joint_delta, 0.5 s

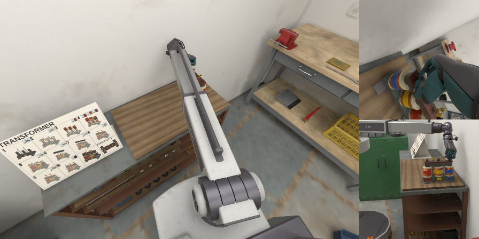R joints 7 89 311 -37 -79 49, 853 -202 153, -27 -13 -95, 53 -85 -3, 0, tips 17 35 103, 19 60 104, 7 32 70, -8 29 64, -17 31 57. Torso joints 689. Base. Camera 22 148 837, 54 -18 -82, -32 -95 0

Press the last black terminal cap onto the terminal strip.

R500491501499506505500t501512493i503486492m500500500r500500498l500500501 B500500500
